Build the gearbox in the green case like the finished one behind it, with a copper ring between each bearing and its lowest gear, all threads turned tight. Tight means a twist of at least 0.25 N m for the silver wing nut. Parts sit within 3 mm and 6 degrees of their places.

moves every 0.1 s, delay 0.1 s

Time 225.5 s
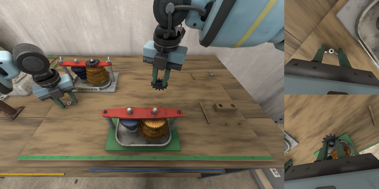C549 R517566317500600501592500461024e587520289 L421599318500600501584500555041e370541261 E500549

R488481448499493500500e497484495
R488487451500493500500e495486496
R492499466500494500500e497495499
R496508482e498501501
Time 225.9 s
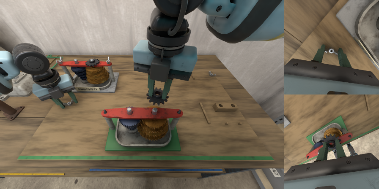C549 R511557293500600501596501472024e587513287 L421598318500600501584500555041e370541261 E500549

R498507495499499500500 L500502500499500500500
R499503499
hold
hold
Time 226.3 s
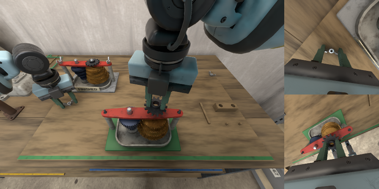C549 R510560290500600500597500474024e586513287 L421599318500600500584500555041e370541261 E500549

hold
hold
R500500501
hold
R500500501
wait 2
R499501501
R499503502
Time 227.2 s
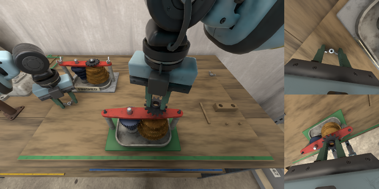C549 R510560290500600500597500474024e586514287 L421599318500600500584500555041e370541261 E500549

R500507501
R500510500
R500512500
R500512500
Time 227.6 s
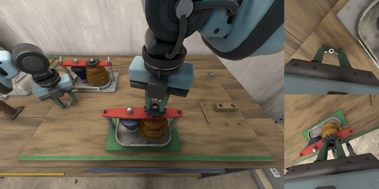C549 R510564290500600500597500474024e586515288 L421599318500600500584500555041e370541261 E500549

R500511501
R500509501
hold
hold
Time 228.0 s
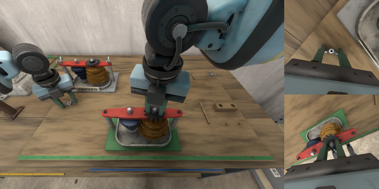C549 R510568291500600500597500474024e586518289 L421599318500600500584500555041e370541261 E500549

R499501500500500500510 L501493499
R499500500 L504484497
R500497500 L518473491
R501492500 L533467483500501500500
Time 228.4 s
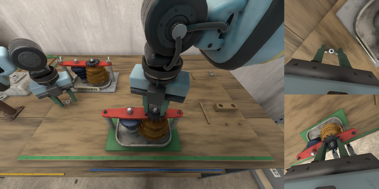C549 R510568290500600500597500474034e586518289 L422594317500600500583500555041e370540261 E500549

R503481502500501500500e500498499 L542466478500502500500e513482514
R506472506500503500503e506486493 L545468476500502500500
R520475518500507500500e515485489 L546469476
R534484532501510500500e527495488 L547469475500501500500
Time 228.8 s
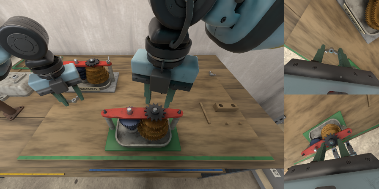C549 R512558293500600501596500471037e587515287 L441579307500600501585500553041e375532266 E500549

R542499539501511500500 L547470476499502500500
R543510540501511500504 L547470476499502500500
R543516539501511499500 L545471476
R542517539501511499500 L541474478500501500500
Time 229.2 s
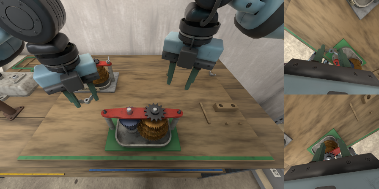C549 R531559309500600501589501455041e600516283 L462566297500600500586500551041e387523275 E500549

R542517539501510499500 L531483484
R543518539501510499504e517512493 L520493490500501499500
R542517540501511499500e513509494 L510498495
R542517540501511500500e509510497
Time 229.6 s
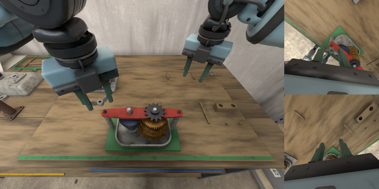C549 R550567326501600502581500441045e609523280 L474559290500600500587500550041e398516281 E500549

R542517539501510499500
R542517539502510499504
R541517540502511499500
R542517540501511499500
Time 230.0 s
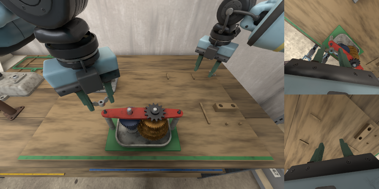C549 R569575343503600503570500429049e611528279 L474559290500600500587500550041e399516281 E500549

R541517540501510499500
R541517539501510499504
R534516534501509500500
R529515529501508499500
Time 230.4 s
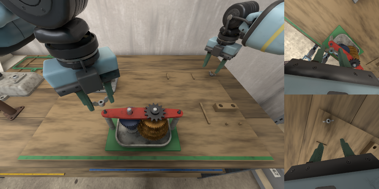C549 R588582360504600502558500419053e606533284 L474559290500600500587500550041e399516281 E500549

R524514525501507499500
R516513518502505499500
R509511512
R504506506501501500500
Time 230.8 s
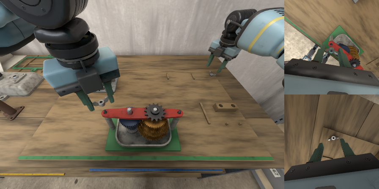C549 R598588368505600503550500414053e595537290 L474559290500600500587500550041e399516281 E500549

hold
R499500501
hold
hold
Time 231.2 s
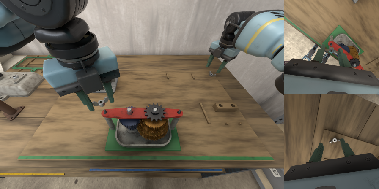C549 R598589370505600503550501413053e593538291 L474559290500600500587500550041e399516281 E500549

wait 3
R499499499
hold
R500500500
hold
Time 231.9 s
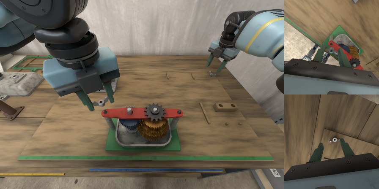C549 R598589369505600504550501413053e593538291 L474559290500600500587500550041e399516281 E500549

hold
R502503497 L500501500
R505507493 L499502500
R505513493 L499505500
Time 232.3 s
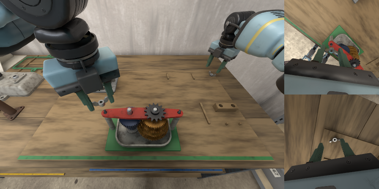C549 R598589369505600504550501413053e594538290 L474560290500600500587500550041e399516281 E500549

R502517496 L500507500
R500518499 L500510500
R500515500 L500512500e499502500
R500510500 L500512500
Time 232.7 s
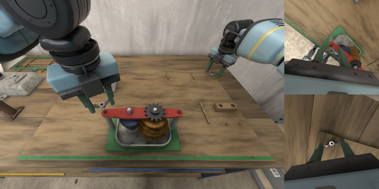C549 R600596367505600503550500413053e599541288 L474563290500600500587500550041e398518281 E500549

L500510500
L500507500
hold
hold
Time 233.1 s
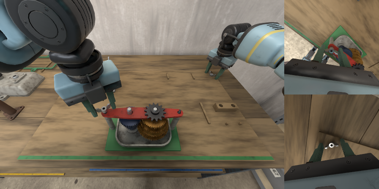C549 R600598367505600503550500413053e599542288 L474567290500600500587500550041e398519282 E500549

R501502500500500500460
R501502500500500500460
R500501501500500500460
R499501501500500500490
